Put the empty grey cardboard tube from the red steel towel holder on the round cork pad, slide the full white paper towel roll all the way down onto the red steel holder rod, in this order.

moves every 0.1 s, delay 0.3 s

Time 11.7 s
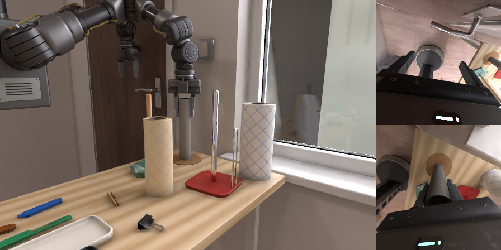C511 R501535464499600500599501485042e453433486 L431500549500600500574500433110e369431553

R500500500
R500501500
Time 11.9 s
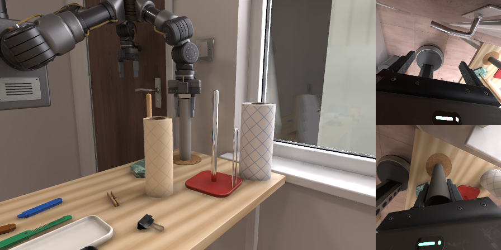C511 R501535464500600500599500486042e452433487 L431500549500600500574500433110e369431553

R500502500
R500500500
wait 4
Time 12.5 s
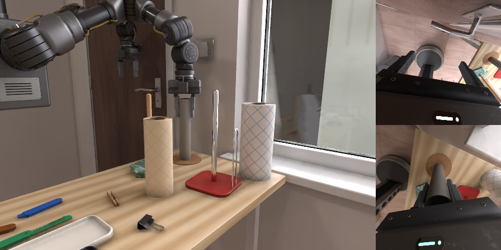C511 R501535464500600500599500486042e452433487 L431500549500600500574500433110e369431553

hold
R500500500500500500533
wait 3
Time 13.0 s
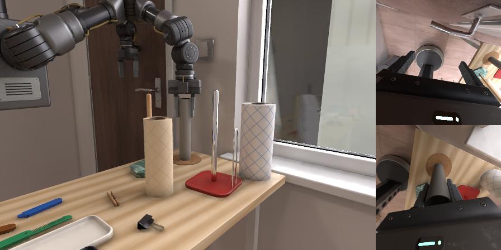C511 R501535464500600500599500486042e452433487 L431500549500600500574500433110e369431553

hold
hold
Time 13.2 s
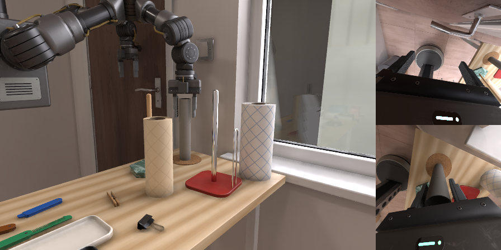C511 R502535464500600500599501486066e452433487 L431500549500600500574500433110e369431553

hold
hold
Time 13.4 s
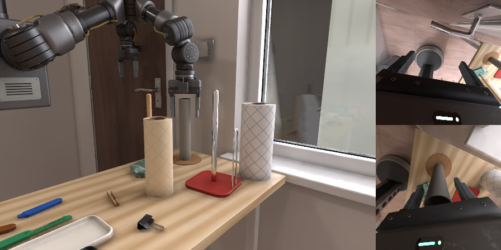C511 R502535464500600500599500486075e452433487 L431500549500600500574500433110e369431553

R500487499
R500473499
R500458499501500499500
R501453498501501499505
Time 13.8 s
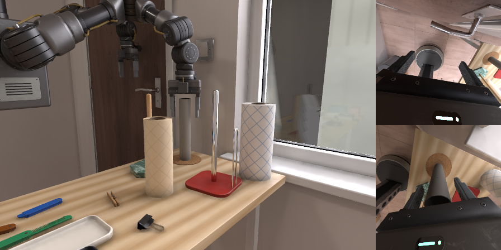C511 R502534464500600500599501486075e452433486 L431500549500600500574500433110e369431553

R507458494503502498500
R513469490506503498510
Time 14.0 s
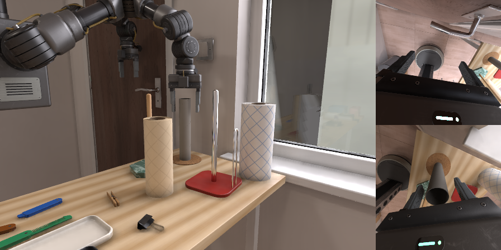C511 R502526464500600501599500486075e449428485 L432500549500600500574500433110e369431553

R519481484508504497500
R524488480509505497506
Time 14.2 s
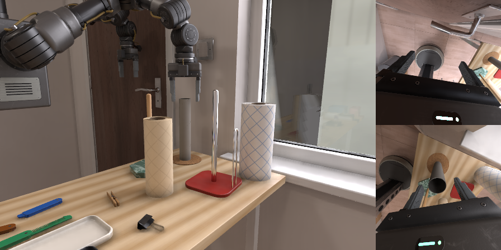C511 R503517463502600502599499485080e447422482 L431500549500600500574500433110e369431553

R530492475511506496500
R536494469512507495506
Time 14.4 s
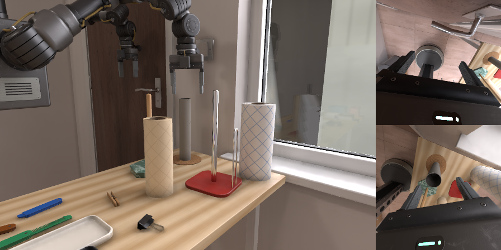C511 R506513460504600508598498482085e449419476 L431500549500600500574500433110e369431553

R540496465512507495500
R541498465513507495506
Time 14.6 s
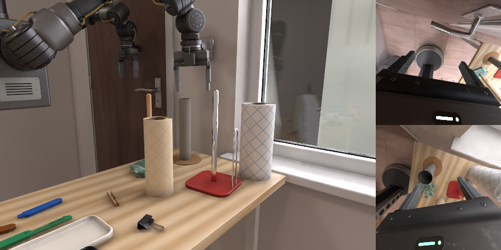C511 R512511456506599515597497478091e453417468 L431500549500600500574500433110e369431553

R541499465513507495500
R541500465513507495505
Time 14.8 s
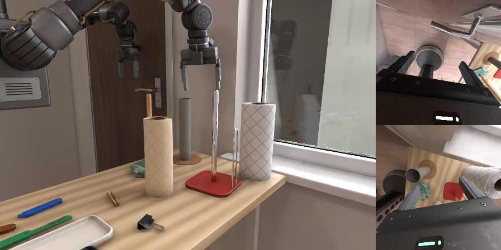C511 R520510449510597522596496473097e460418457 L431500549500600500574500433110e369431553

R541500465513507495500
R541502465513507495500
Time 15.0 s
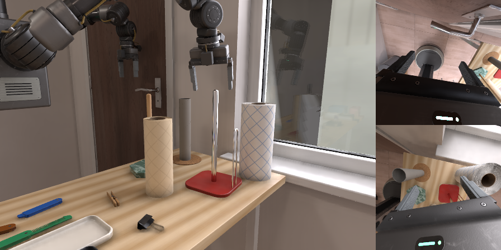C511 R528510442515594531595496468103e465419445 L431500549500600500574500433110e369431553

R539506467514507495500
R535511471514506496500
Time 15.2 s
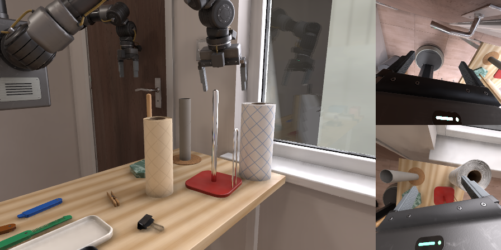C511 R537510435519591538593496463108e470423431 L431500549500600500574500433110e369431553

R528512477512505496500
R519511485509504497500
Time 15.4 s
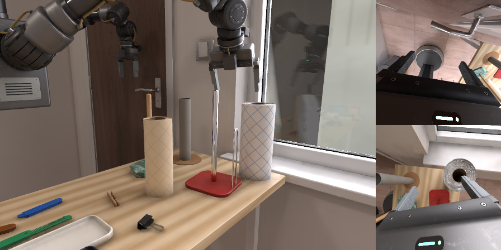C511 R545511428523586545591497458108e473429418 L431500549500600500574500433110e369431553

R510506493505503498500
hold
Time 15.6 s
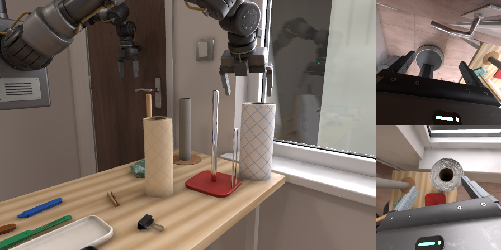C511 R551514423527581552589499455108e475436408 L432500549500600500574500433110e369431553

hold
hold
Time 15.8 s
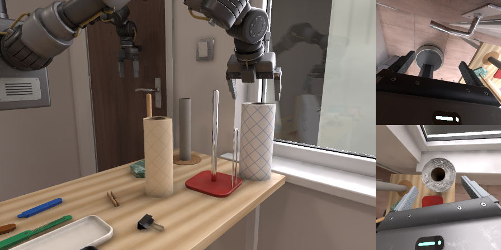C511 R553515421529579555588500453108e476440403 L432500549500600500574500433110e369431553

hold
R503508505
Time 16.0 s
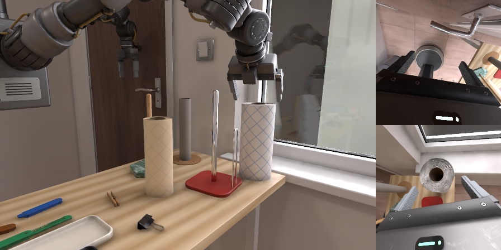C511 R553515421529579555588500453108e476440403 L431500549500600500574500433110e369431553

R505515511
R507520515
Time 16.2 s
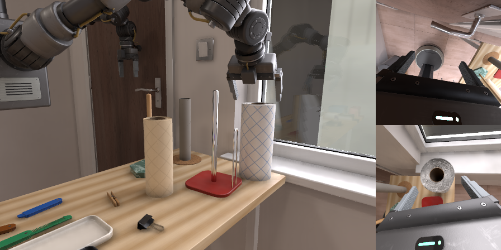C511 R553515421529579554588500453108e476440403 L431500549500600500574500433110e369431553

R507520515
R507521515
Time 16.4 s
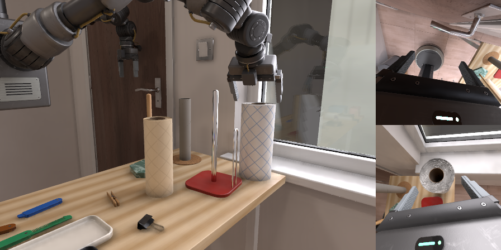C511 R554518423529579555588500453108e477442404 L431500549500600500574500433110e369431553

R507520515
R507518513
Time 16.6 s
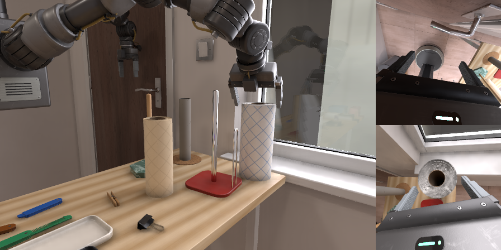C511 R556522426529579554588500453108e479445406 L431500549500600500574500433110e369431553

R506515511
R503509506
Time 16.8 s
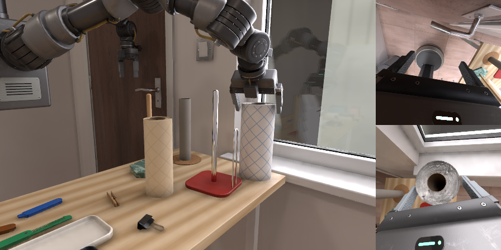C511 R557527429529579554588500453108e480448408 L431500549500600500574500433110e369431553

hold
hold
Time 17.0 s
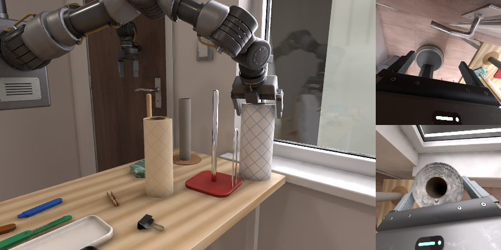C511 R559530431529579554588500453108e482451409 L431500549500600500574500433110e369431553

R499499500500500500495
hold
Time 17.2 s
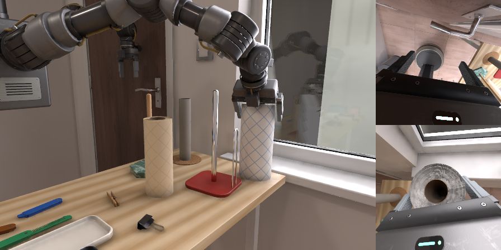C511 R559531432529579554588500453108e482451409 L432500549500600500574500433110e369431553

hold
R500499500500500500495
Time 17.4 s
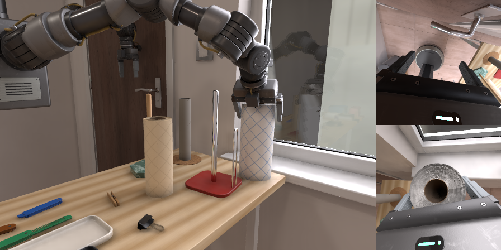C511 R559531432529579554588500453108e482451409 L431500549500600500574500433110e369431553

hold
R499499500500500500495
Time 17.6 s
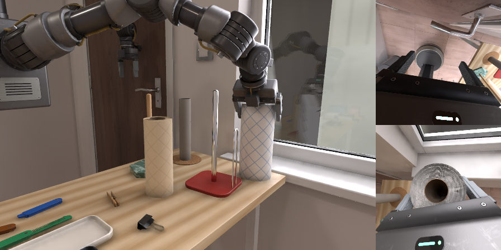C511 R559531432529579554588500453103e482451409 L431500549500600500574500433110e369431553

hold
hold
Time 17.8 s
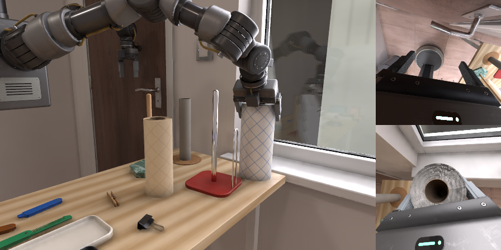C511 R559531432529579554588500453098e482451409 L431500549500600500574500433110e369431553

R500500500500500500495
hold
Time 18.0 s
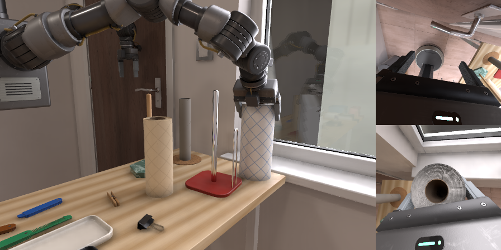C511 R559531432529579554588500453095e482451409 L431500549500600500574500433110e369431553

R500500500500500500495
hold
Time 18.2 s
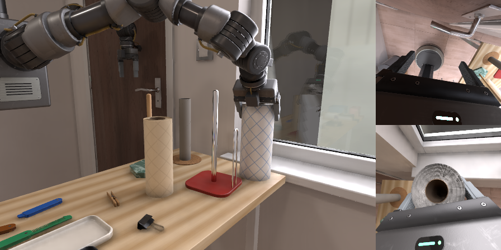C511 R559531432529579554588500453092e482451409 L431500549500600500574500433110e369431553

R500500500500500500495
hold
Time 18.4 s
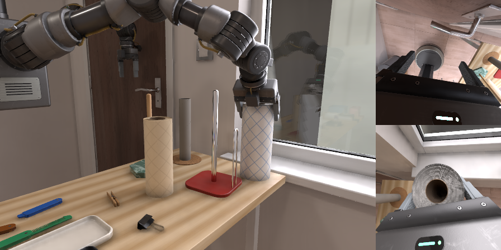C511 R559531432529579554588500453090e482451409 L431500549500600500574500433110e369431553

hold
R500500500500500500495
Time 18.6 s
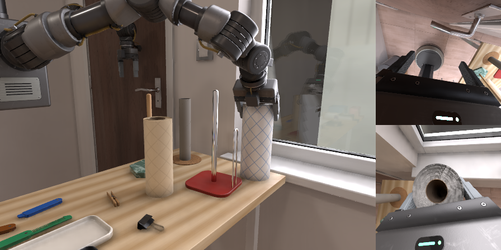C511 R559531432529579554588500453088e482451409 L431500549500600500574500433110e369431553

R500493500
R500481500
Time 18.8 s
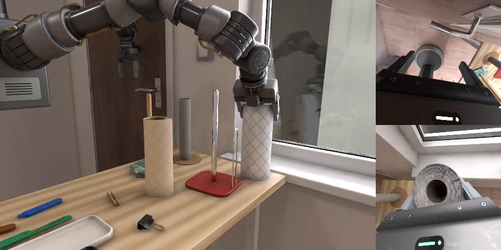C511 R559531432529579554588500453087e482451409 L431500549500600500574500433110e369431553

R499465500
R496452499500500500495
